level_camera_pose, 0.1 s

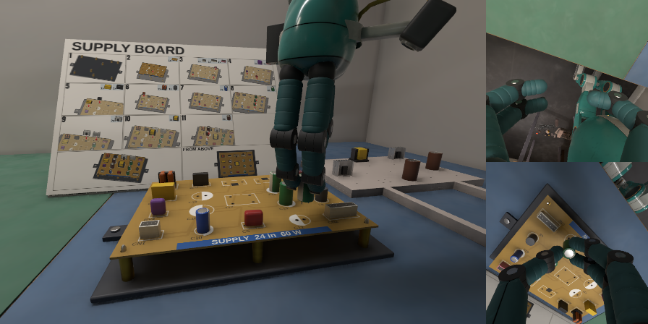R 64 66 207, 0 100 0, -52 0 -86, 6, tips 0 -12 145, 12 11 147, -12 10 147. L -355 -54 17, -1 100 0, 89 1 46, 43, tips 0 31 130, 12 -29 130, -12 -29 131. Base. Head -11 15. Camera 148, 0 26 97, 100 0 0
R516517302500600500448500414006t500500500i500500500m500500500 L411487254499600500589501546043t500500500i500500500m500500500 B500500500 E500500

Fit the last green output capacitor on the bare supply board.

R515519301500600500444500417000t500506498i500495498m500494498 L411486254499600500589501546043 E499500
